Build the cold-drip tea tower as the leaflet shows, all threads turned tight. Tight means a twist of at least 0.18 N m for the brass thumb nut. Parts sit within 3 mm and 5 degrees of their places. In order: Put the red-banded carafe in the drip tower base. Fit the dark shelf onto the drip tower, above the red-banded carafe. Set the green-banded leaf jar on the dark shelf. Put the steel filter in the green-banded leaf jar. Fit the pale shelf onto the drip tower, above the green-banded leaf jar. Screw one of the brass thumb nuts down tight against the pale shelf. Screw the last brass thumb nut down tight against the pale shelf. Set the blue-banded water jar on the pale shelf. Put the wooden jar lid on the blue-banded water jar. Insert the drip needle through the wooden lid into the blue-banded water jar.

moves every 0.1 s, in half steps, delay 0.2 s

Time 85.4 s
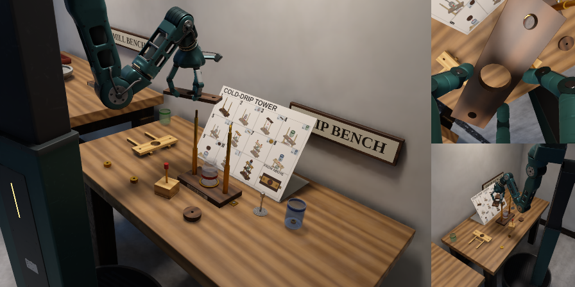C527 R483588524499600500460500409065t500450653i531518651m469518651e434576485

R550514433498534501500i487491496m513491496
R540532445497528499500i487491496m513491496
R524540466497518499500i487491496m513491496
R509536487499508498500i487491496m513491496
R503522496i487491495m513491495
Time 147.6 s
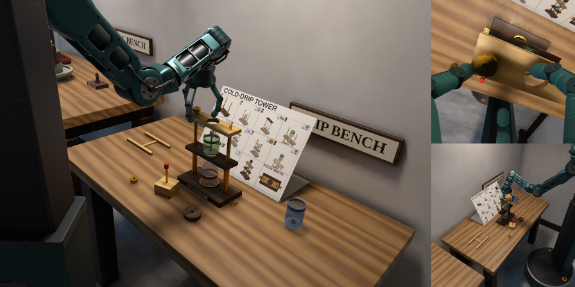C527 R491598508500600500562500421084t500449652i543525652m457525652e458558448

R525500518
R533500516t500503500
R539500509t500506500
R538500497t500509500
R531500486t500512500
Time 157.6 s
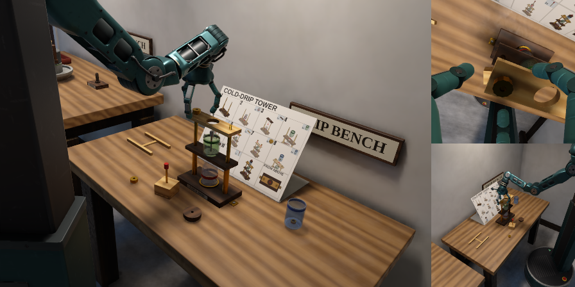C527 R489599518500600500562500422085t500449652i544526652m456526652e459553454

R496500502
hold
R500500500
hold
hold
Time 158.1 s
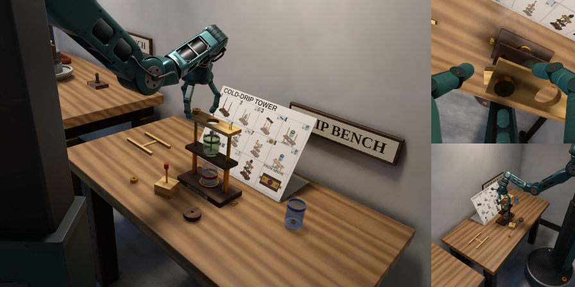C527 R489599518500600500562500422086t500449652i544526652m456526652e459553454

R494500473
R496500450
R510500445
R525498460
R525500482
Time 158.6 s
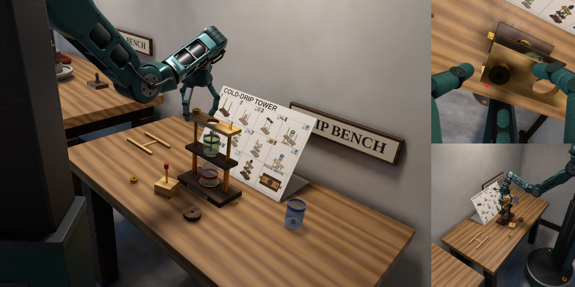C527 R488599512500600500562500422086t500449652i544526652m456526652e457557450

R520500505
R519500515
R527500518
R535500513t500503500
R541500509t500506500
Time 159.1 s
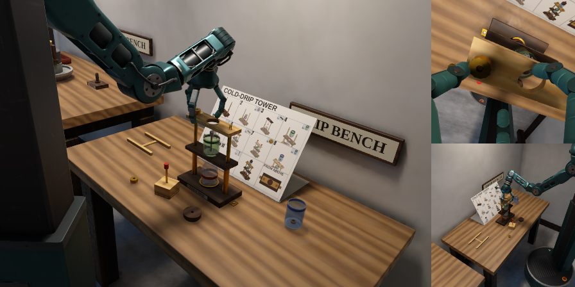C527 R493599509499600499563500422088t500445653i544526652m456526652e460556449

R536500501t500509500
R524500500t500512500
R497500516t500513499
R470500532t500511499
R445498534
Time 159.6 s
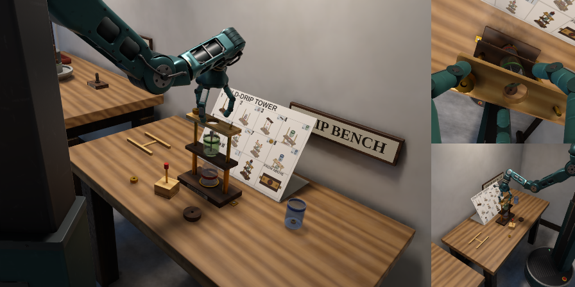C527 R500599512500600500562500422086t500448653i544526652m456526652e465551452

R436500528t500499500
R457502513t500495500
R486500503t500494501
hold
hold
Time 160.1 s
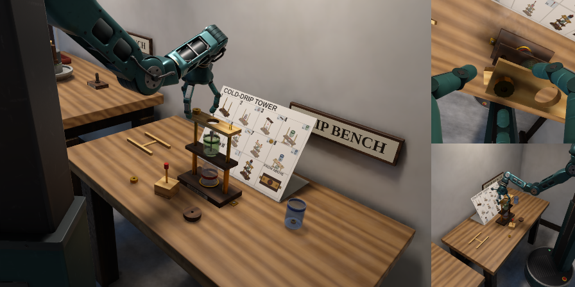C527 R488599518500600500562500422084t500452652i544526652m456526652e459553454

hold
hold
R500500502500486500500t500506500i495497500m505497500
R500498500500474500500t500511500i490494500m510494500
R502500500500468500500t500512500i490494500m510494500
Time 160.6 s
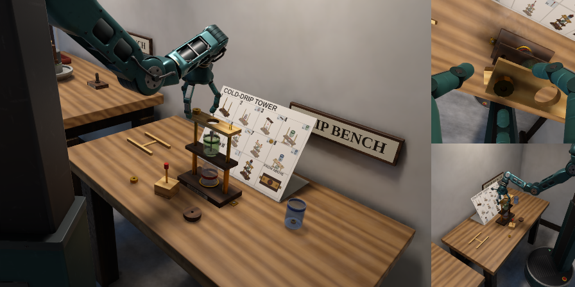C527 R489599518500600500563500422086t500449653i544526652m456526652e459554454

R502502500500468500500t500512500i490494500m510494500
R500502500500468500500t500513500i490494500m510494500
R498500500500468500500t500513500i490494500m510494500
R498500500500468500500t500513500i490494500m510494500
R500500500500468500500t500513500i490494500m511494500
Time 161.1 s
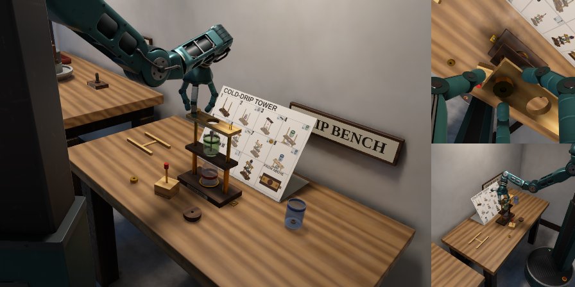C527 R489599518500600500583500444052t500467653i530517652m470517653e462549457

R500500500500468500500t500512500i490494500m511494500
R500500500500466500500t500506500i490494500m510494500
R500500500498468500500t500500499i496497500m505497500
R502500500498470500500t500508496i493496496m508495496
R500500500500482500500t500521490i479488487m521488486
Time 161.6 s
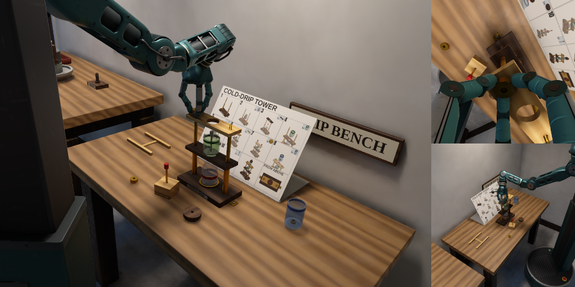C527 R489599518500600500596500472023t500481654i518510653m482510654e464544461

R500500500500494500500t500524488i476486484m524486483
Rt500526486i473484481m527484480
Rt500527484i471483478m530482478
Rt500530482i468481476m532481475
Rm532481475
Ri468481476
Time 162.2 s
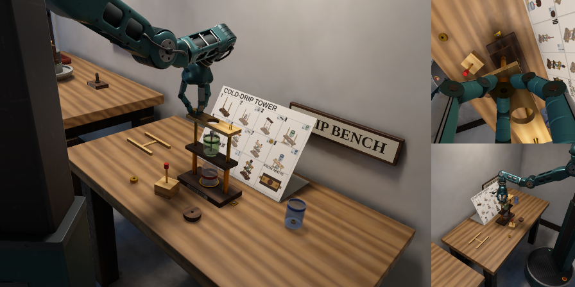C527 R489600518500600499598500483020t500483652i516509652m484509652e465540464

Rt500529482m532481474
R500498500500502500500t500532480i466479472m535479471
R502498500500520500500t500534478i464478469m537478468
R502498500500540500500t500534477i463478468m537478467
R502498500500552498500m537478467
R502498500500554498500
R502498500502554498500
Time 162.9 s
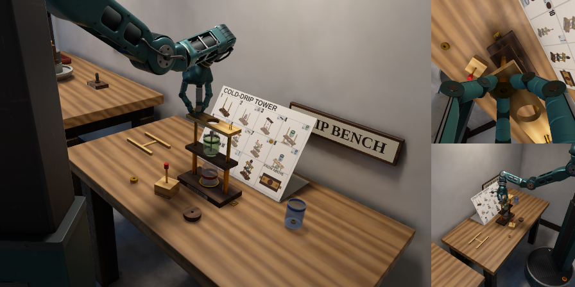C527 R489600518500600499593500464019t500483652i516509651m484509652e464543462

R502498500502554500500
R502498500500554500500
R500498500500554498500
R500498498500552498500
R500498498500552500500
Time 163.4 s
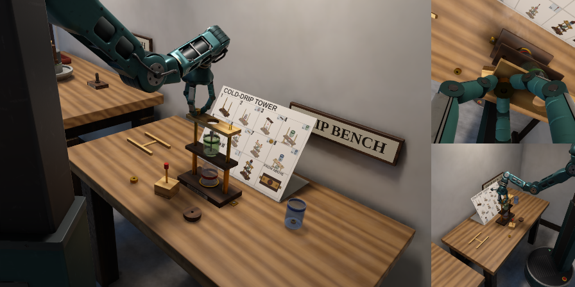C527 R489600519500600499564500423019t500483652i516509651m484509652e460552455

R500498498500554500500
R500498498500554498500i464478468m537477467
R500498498500554498500i464478468m537477467
R500498498500554500500i464477468m537477467
R500498498500554500500i464477468m537477467
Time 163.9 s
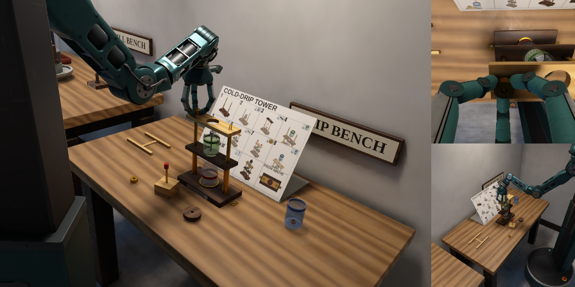C527 R489600519500600500521500402019t500483652i516509651m484509652e454558451

R500498498500554500500i464477468m537477467
R500498498500554498500i464477468m537477467
R500498498500552498500i464477468m537477467
R500498498500534500500t500533478i463477468m537477467
R500498494498514500500i462476467m537477466
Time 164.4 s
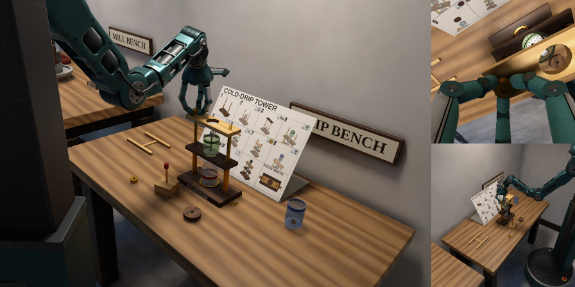C527 R489600519500600500473500404019t500484652i517510652m484509652e449562449

Rt500529481i461476467m537477467
Ri461476467m537477467
R500498496500500500500i461476467m537477467
hold
hold
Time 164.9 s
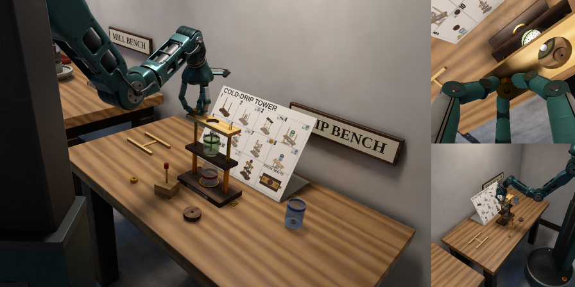C527 R489600520501600500464500407019t500487651i519511652m484509652e448562450

hold
R500498498500500500500
hold
hold
hold
R500500498500500500500
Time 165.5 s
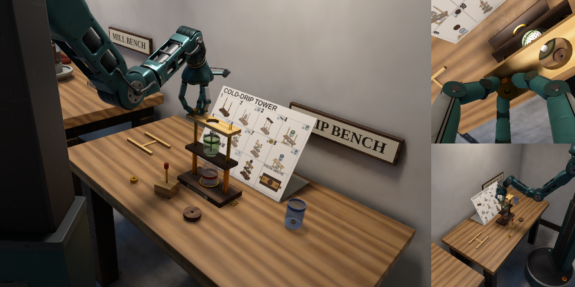C527 R489600520501600500465500406019t500487651i519511652m484509652e448562450

hold
Rt500527482i460476466m539479467
Rm539480467
Rm539480467
Rt500516492i475485485m524487485
Rt500502499i497498499m503499499
Rt500499500i501500500m499500500
R500500500t500499499m499501500
Rt500499499i501500500m499501500
Rt500498499i501501499m499501499
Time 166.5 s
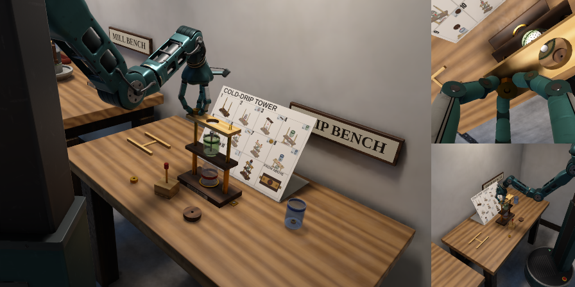C527 R489600520501600500466500406023t500485652i521512653m482510652e448562450

Rt500491501i505503500m495503500
Rt500489501i506503500m494503500
Rt500492501i504502500m496503500
Ri501501500m498501500
hold
Ri498499500
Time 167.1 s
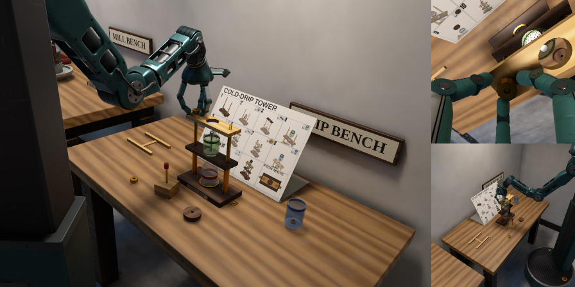C527 R489600520501600500465500406038t500474652i526515652m477513652e448562450

Ri497498500
hold
hold
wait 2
R502500498500504502500
hold
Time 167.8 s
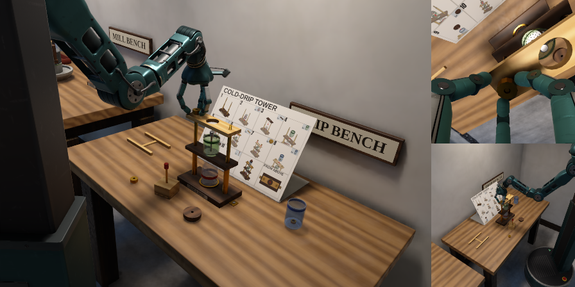C527 R489600520501600500465500406036t500474652i523513652m477513652e448562450

hold
R500500500500502500500
hold
R500498500t500497500i503502500m498501500
R500484496t500496500i504502500m497502500
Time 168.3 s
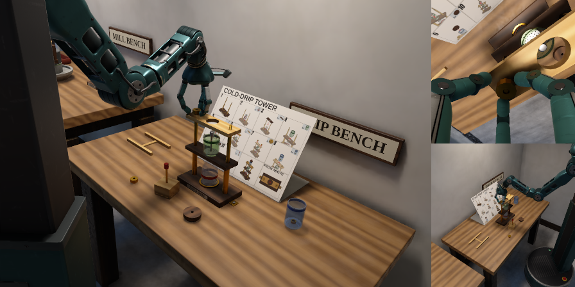C527 R489600520500600500463500407036t500474652i522513652m477513652e448561450

R499466492
R492456493500496500500
R484458495498494500500
R463468491498488500500
R437484487500484500500
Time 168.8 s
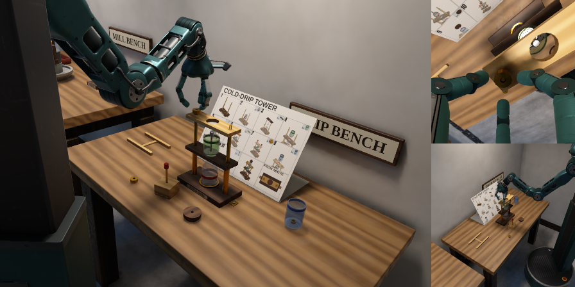C527 R488592518500600500464500407044t500470652i526515652m474515652e449561450

R421514484500480500500
R415540482498478500500
R421558484500480502500
R427568487500480502500
R435576487500480500500
